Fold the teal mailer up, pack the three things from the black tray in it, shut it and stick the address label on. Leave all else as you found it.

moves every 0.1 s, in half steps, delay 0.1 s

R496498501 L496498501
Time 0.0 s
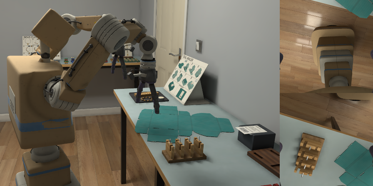C516 R509589525500600500451500587126t500426646i500574647e477517479 L475579618500600500549500413126t500575646i500426647e414518619

B502503496
B508511485
R498496504 B515522471
B523532457
B530541445
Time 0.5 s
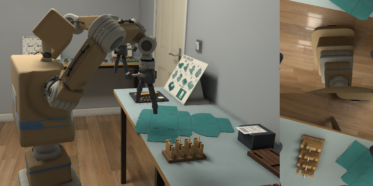C516 R508589525500600500456500590126t500426646i500574647e475517482 L479579621500600500544500410126t500575646i500426647e418518623

B536546437
B539550432
B540551430
B539551430
B536547435
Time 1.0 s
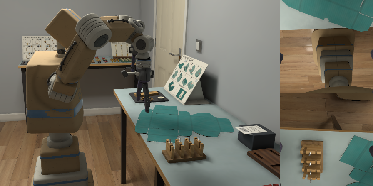C516 R504589531500600500479500598126t500426646i500574647e462517494 L498579630500600500522500402126t500575646i500426647e438518645

B530540446
B524532457
B516523470
B508511485
hold
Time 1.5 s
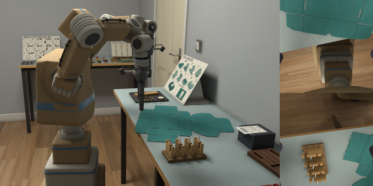C516 R503589535500600500495500600126t500426646i500574647e454517506 L513579634499600500506500400126t500575646i500426647e458518659

hold
hold
hold
hold
hold
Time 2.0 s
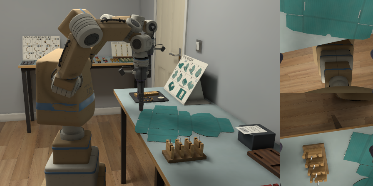C516 R502589534500600500495500600126t500426646i500574647e454517507 L513579633500600500506500400126t500575646i500426647e459518660

hold
hold
R497488502e515506494 L497490502e496488505
R497472502e522496489 L497474502e488464514
R497458502e514474495 L495456503e485448513
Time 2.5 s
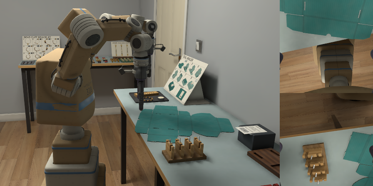C516 R502588534500600500495500600126t500426646i500574647e455517506 L513578633500600500506500400126t500575646i500426647e458517660

R497448502e505458504 L495446503e487446509
R497444502e501454509 L497444502e489448505
R500448503e503454508 L500450503e492452503
R500464503e506462501 L500464503e499456506
R498480501e508476497 Le502470506
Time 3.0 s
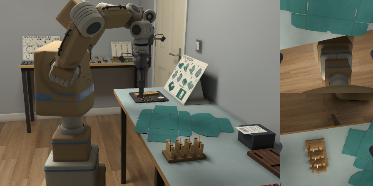C516 R502575534500600500495500600126t500426646i500574647e456507506 L512565633500600501506501400126t500575646i500426647e454503662

L497494502
R497498502
hold
hold
hold
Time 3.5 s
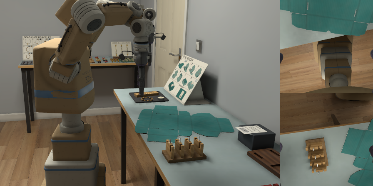C516 R502574534500600500495500600126t500426646i500574647e456504506 L513564633500600500506500400126t500575646i500426647e453499663

hold
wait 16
R517514520499486491500t500503500i500498500e508502504 L519520521493476497500t500497500i500503500
R537532538500474483500t500505502i500493503e518508504 L541542540485454493500t500495502i500508503e547518555
R549540551501468477500t500504500i500496500 L553554553480442492500t500496500i500504500e560528575
R549538551501468477500t500506502i500489503 L551552555481442491500t500493502i500510503
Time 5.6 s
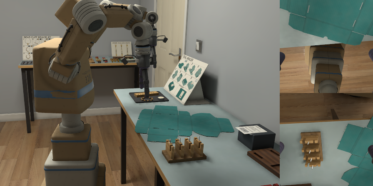C516 R508579539507600500483501599125t500429647i500570648e458505506 L518570638503600494526493404125t500571647i500430648e458500669

R546540548500466476500t500516503i500475504 L550552550483442493500t500484503i500525504
R544540548501466474500t500502499i500499498 L549552549483442493500t500498499i500501499
R545540546503466476500t500499498i500504497 L549552549481440491500t500501498i500496497
R546540548503468476500t500495497i500509496 L549552549483440490500t500505497i500491496
R548540547501468474500t500501499i500501498 L549552549483442490500t500499499i500498498
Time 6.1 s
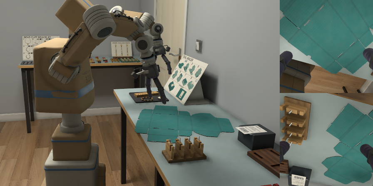C516 R522591552527596506454508588112t500435647i500563647e467511508 L534585651517597482573475437112t500565647i500437648e470511692

R548540547501466474500t500505499 L551552547481442491500t500495499i500502499
R545540546500466476500t500507500i500496500 L550550546481444491500t500494500i500503500
R547540545501468477500i500496500 L549552549483444493500t500495500i500504500
R547540545501468477500i500496500 L549552549481442491500i500504500
R547540545501466474500t500506500i500496500e540556501 L551552547483442490500t500493500i500504500
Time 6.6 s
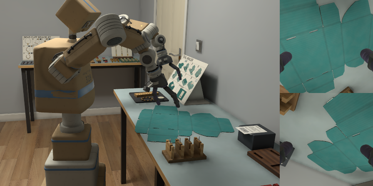C516 R534601563541590515434518573101t500442646i500559647e474517510 L547598663532593479591464481102t500559646i500440647e475521703

R548540544501466474500t500501500i500496500e539560499 L551552545483442490500t500499500i500504500
R545540539501470477500t500502500i500496500e534554503 L548548540484446492500t500499500i500504500
R527522525501482484500t500501500i500496500 L527528525489466495500t500499500i500504500
R510508510501492492500t500502500 Li500504500
Rt500501500i500497500 Lt500497500
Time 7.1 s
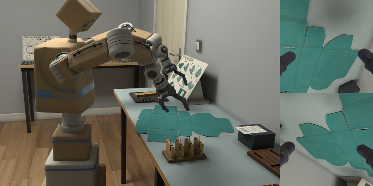C516 R545610572551582526423530556092t500445646i500553647e482528512 L558610672545588484588460524093t500555646i500446647e479532708

Rt500507500i500487500 L497496500500500497500t500494500i500510500
R497496500t500502500i500499500 Lt500499500i500501500
Rt500505500i500493500 Lt500495500i500510500
Rt500498500i500506500 Lt500502500i500496500
hold
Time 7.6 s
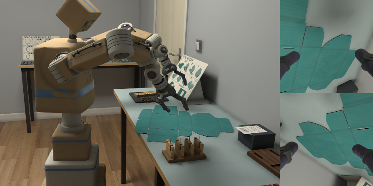C516 R545609572551582527423530556080t500450646i500547647e482528511 L558610672546588484588459524080t500550646i500454647e479532709

R496496501 L494496499
R496494501 L494494499
hold
hold
hold
R521538485496506491500e519542499 L523536511499496488500
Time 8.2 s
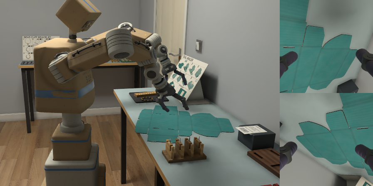C516 R545609572551582527423530556087t500448646i500551647e482528511 L558609672546588484588459524088t500552646i500449647e478532709

R545578470494512482500e532576500 L548572522501492477500
R557598462494514477500e531588502 L560590529500490473500e525590507
R552592463494514477500e523592498 L557586526500490473500
R534574471494512482500e517580500 L539568521499492478500
R519558479496508488500 L521550512500496486500
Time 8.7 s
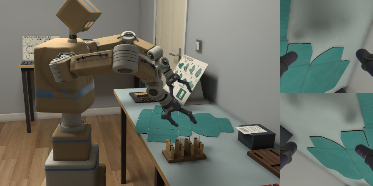C516 R556626566563575518433542561087t500448646i500552647e488544511 L570626677559579488579446529088t500553646i500448647e482547710

R509542491 L507538507e503548498
R500530497 L501530502e502542499
R497516500500500497500 L498516501
hold
R499502498i500502500 L498500501
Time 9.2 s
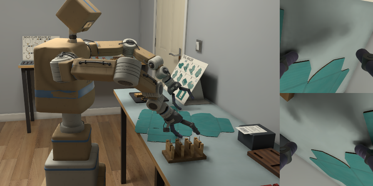C516 R559637564568572515437546563086t500448646i500550647e489553511 L573635679564576489575441531086t500553646i500450647e483557710

L498500501502500499500i500498500
Ri500503500 Li500497500
hold
B499500501
Ri500504500 Li500496500 B491497511
B478492528
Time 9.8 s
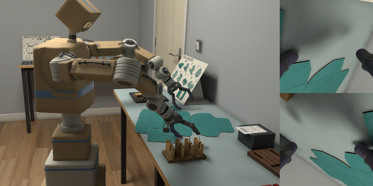C516 R559637564568572516437546563086t500448646i500550647e489554511 L573635679564576489575441531086t500553646i500450647e483557710

Ri500507500 Li500493499 B465486544
Ri500510500 Li500491499 B458483553
Ri500511499 Li500491499 B458483553
Ri500509499 Li500493499 B465486544
Ri500508499 B479492526
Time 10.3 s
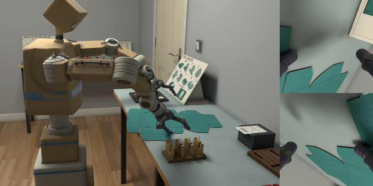C516 R548637577565571525429547553086t500448646i500550647e487554515 L545635694566575499569440541088t500553646i500448646e451557712

hold
hold
hold
Ri500507500 Li500497501
hold
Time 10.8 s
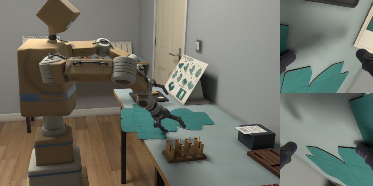C516 R544637581563572529426546549087t500448646i500552646e486554516 L536635697565576501568441545090t500553646i500446645e442557710

Li500497501
Li500497501
Ri500508500
hold
Li500498501
R497498500500500500500 L494498499500500500500
R498498497500496500500 L478498493500496500500
R495498493499492498500e496512481 L465498488500492497500
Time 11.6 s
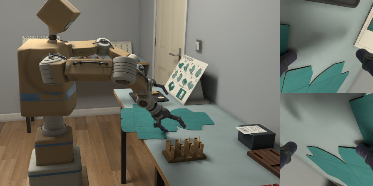C516 R545637581563572529426545550088t500448646i500553647e486554516 L535635697564577501568442545088t500553646i500448647e442556711

R491500491499490498500e495516476 L454498486500490497500
R489500488499490498500i500505499e494514475 L451498483502490499500
R492502489497490500500 L454498484502490499500i500495499
R494502487497490500500i500504499 L456498482500490500500
R495502489497488500500 L455500485500490500500
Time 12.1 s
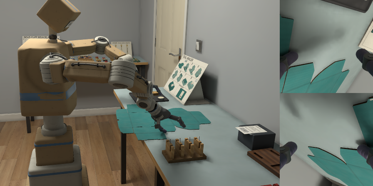C516 R544636579561572534422546543090t500448646i500555647e485555510 L525635693565575507563441550087t500553646i500449647e439554715

R494502487499488498500i500503500 L455498485500490500500
R494502487499490498500i500503500 L454498484502490499500i500494499
R494502487497490500500i500502500 L458498486502490499500
Ri500502500 L474500491i500494499
R497502495
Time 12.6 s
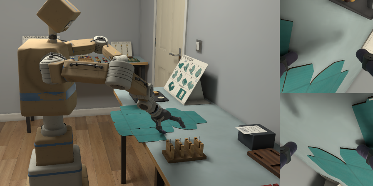C516 R543637577558572539419546536089t500448646i500554647e483555506 L514635690565575513558440555088t500553646i500449647e437553717

Ri500502500 L496500498i500494499
Ri500501500
R498498497 L499494498i500493499
R504478499500500500500 L501476494498500501500
R512462504502502503500i500499500 L502460482493498500500
R516468513509506509500t500506500i500489500 L485470447479492498500i500501500
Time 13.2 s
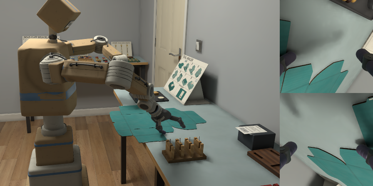C516 R543635577558572539419546536090t500448646i500554647e483555505 L514634689564575513558441556092t500553646i500445646e437553717

R519484521516510516500t500514499i500477499 L469490412466490497500i500504501e509502489
R522498524519514521500t500503500i500495500 L459506390460488496500i500505501
R523502523521514522500t500499500i500499500 L456508386458488496500
R523502523521514522500t500496500i500506500 L454510383455488495500
R520502525522516524500t500500499i500500498 L454512383455486495500
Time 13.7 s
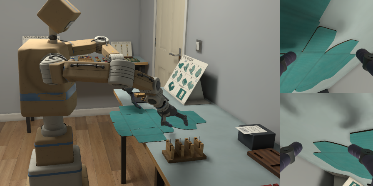C516 R549632582551574544417528549072t500454646i500542647e484555509 L508632667566575498551458575089t500553646i500447647e439554714

R522502524521516522500t500503499 L454512383456486497500
R522504524522514521500t500505497i500496495 L454512383457488494500e518552467
R522504524522514521500t500506496i500497497 L455514392459490495500e514554468
R522504524523516523500t500508499i500491499 L460516406463490497500e509558471
R523504525522516524500t500502497i500497495 L473520434473492497500e503550480
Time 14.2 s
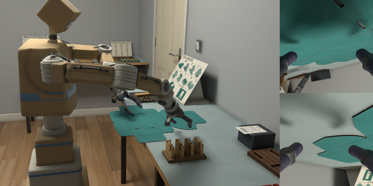C516 R555634588542575552422500562065t500458644i500540643e486560517 L497635637571567478540488591088t500553646i500448647e444567706

R523502525521514522500t500503493i500497493 L483524463483496497500
R522502524521514522500t500501493 L491530487
R520504525522516521500t500502494i500498493 L496528498
R522504524522516521500t500502497i500497494 L497516500
R519504523519514521500
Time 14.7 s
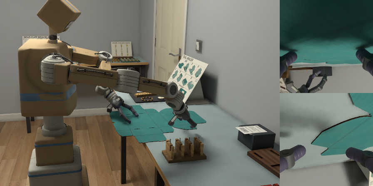C516 R561636595534571561434472570055t500463636i500535635e488567528 L493642627573563472536500593089t500553646i500448647e444576703

R509502513511508512500t500503501i500496499 Lt500498500i500505500
Rt500506501i500490497 Lt500493500i500510500
Rt500499500i500500499
Rt500501495 Li500508500
Ri500506501 Lt500496501i500504501
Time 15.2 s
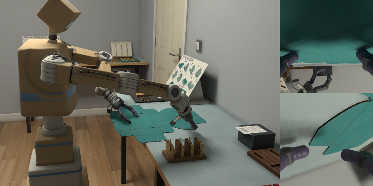C516 R564637598531569566442459570042t500468635i500526630e488571538 L493642627573562472536500593085t500552646i500451646e444576703

Rt500501496 Lt500498501i500501501
R494494499 Li500500501
Lt500499500i500499500
R493496500
Li500498500
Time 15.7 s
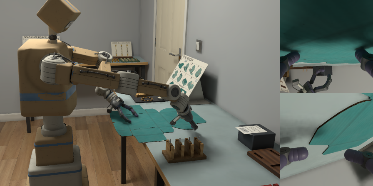C516 R564636598531569566442459570048t500467630i500532631e488571538 L493642627573562472536500593083t500551646i500452647e444576703

Lt500501500
hold
L497506500502502496500i500498500
L496506501505502489500
L494508499506500484500
